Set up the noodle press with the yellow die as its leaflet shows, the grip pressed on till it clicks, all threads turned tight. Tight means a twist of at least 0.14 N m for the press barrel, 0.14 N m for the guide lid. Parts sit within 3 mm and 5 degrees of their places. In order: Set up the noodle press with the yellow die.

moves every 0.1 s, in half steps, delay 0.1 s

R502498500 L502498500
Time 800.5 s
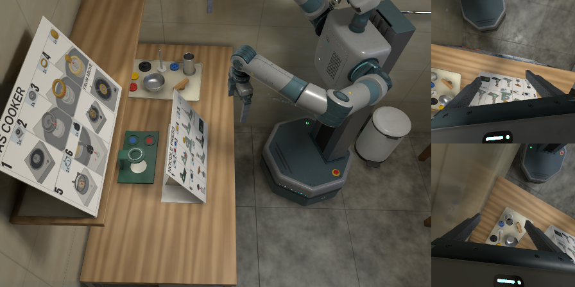C557 R494784633500600500533500406128e566708588 L530793483500600500533500406128e604738443

R510498503
R519498508
R533498513
R545498517
R552498519 L504498502
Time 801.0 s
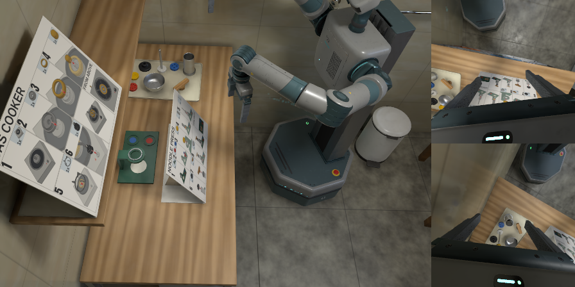C557 R496784634500600500533500406128e568707588 L530793483500600500533500406128e604738443

R556498520e527482495
R547498517
R529498511
hold
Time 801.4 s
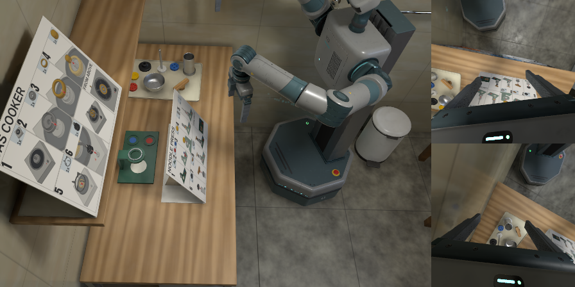C557 R505784637500600500533500406128e573704586 L530793483500600500533500406128e604738443

hold
hold
R504498500
hold
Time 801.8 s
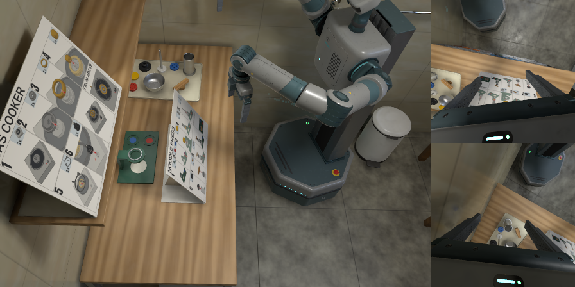C557 R506784637500600500533500406128e573703586 L530793483500600500533500406128e604738443

B504501505
B511504514
B518507523
B525510531
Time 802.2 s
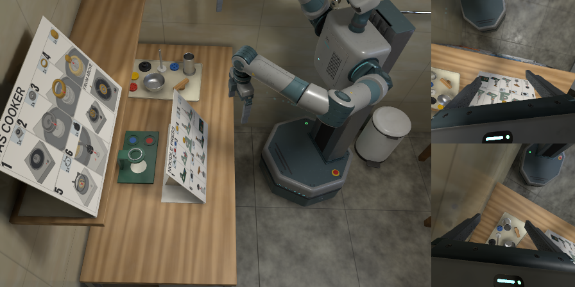C557 R504783634500600500535500406128e572703583 L531792480500600500535500406128e605738441

B531512539
B537515547
B541517553
B545519559
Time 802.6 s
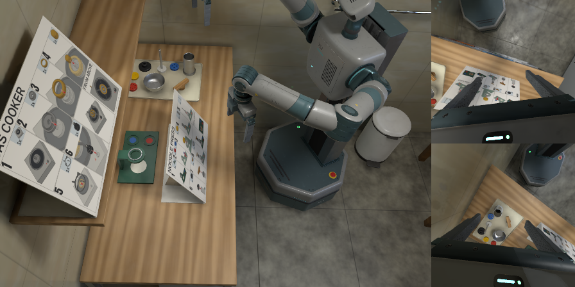C557 R487784605500600500545500411128e561704563 L531793456500600500545500411128e610738425

B549520563
B552522567
B553523569
B554523570
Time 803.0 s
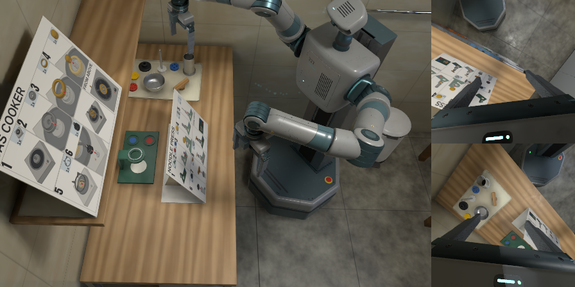C557 R469784556500600500561500420128e549703528 L539793417500600500561500420128e623738402

B553523569
B552522568
B550521565
B547520561
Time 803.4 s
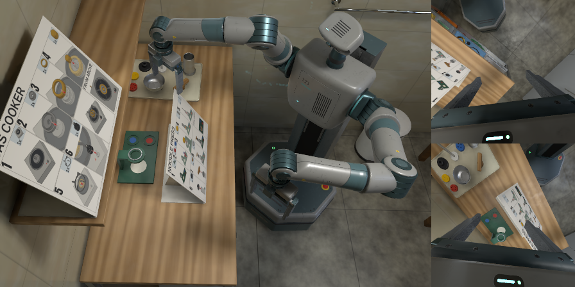C557 R460784498500600500576500434128e544703487 L557793376500600500576500434128e642738378

B543518555
B538515549
B533513543
B527511535
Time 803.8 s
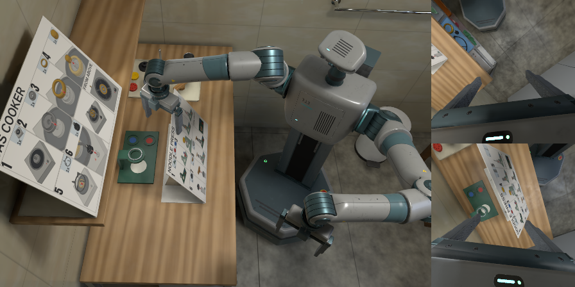C557 R461784450500600501585500448128e545703454 L577793346500600501585500448128e660738363

B520508526
B513505517
B506502508
hold
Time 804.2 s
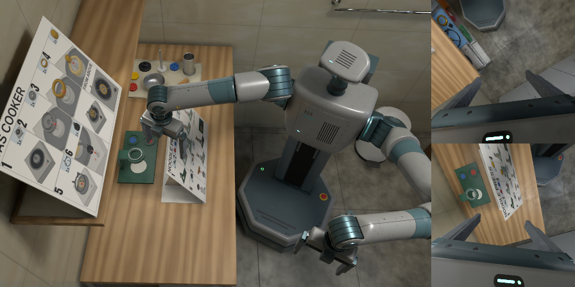C557 R465784426500600501589500455128e549703437 L589793333500600501589500455128e671738356

hold
E495500
E477499
E448497
